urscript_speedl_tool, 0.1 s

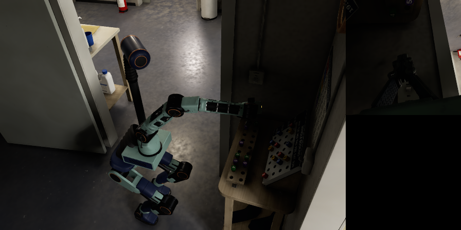R 336 1124 1237, 25 58 77, -97 17 19, 0. Base. Camera 2115, -7 68 73, 100 10 0

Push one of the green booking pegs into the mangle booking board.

speedl(in_tool([-0.093, 0.008, -0.011, 0.25, -0.59, 0.35]), a=5)
rq_move(255)
set_base([0.000, 0.000, 0.00])
